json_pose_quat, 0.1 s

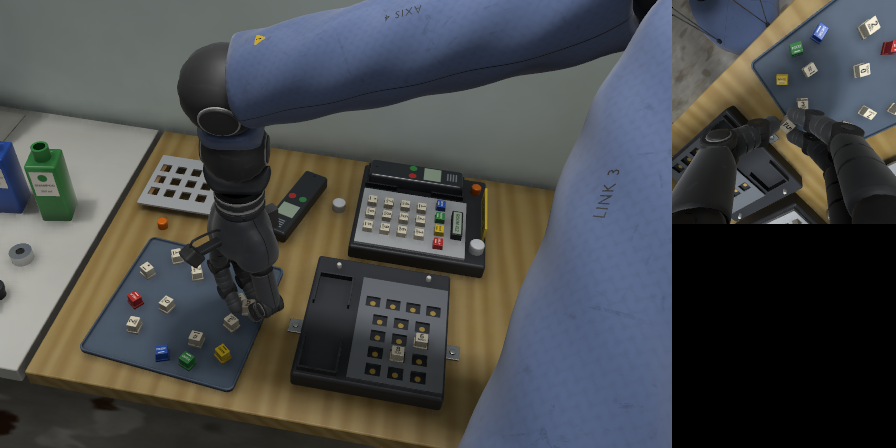R 586 30 79, -3 -4 -100, 60 80 -5, 7, tips 0 -16 177, 15 13 178, -15 14 178. Base. Camera 64 -184 806, 69 13 -71, 25 -97 6
{"arm": {"position": [0.586, 0.030, 0.079], "rotation": [0.009, -0.319, -0.947, 0.024], "gripper": 0.007, "thumb": [0.000, -0.016, 0.177], "index": [0.015, 0.013, 0.178], "middle": [-0.015, 0.014, 0.178]}, "base": [0.000, 0.000, 0.000]}

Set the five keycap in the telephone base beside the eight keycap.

{"arm": {"position": [0.594, -0.029, 0.080], "rotation": [0.020, -0.314, -0.948, 0.053], "gripper": 0.000, "thumb": [0.000, -0.013, 0.176], "index": [0.015, 0.010, 0.177], "middle": [-0.015, 0.012, 0.177]}}
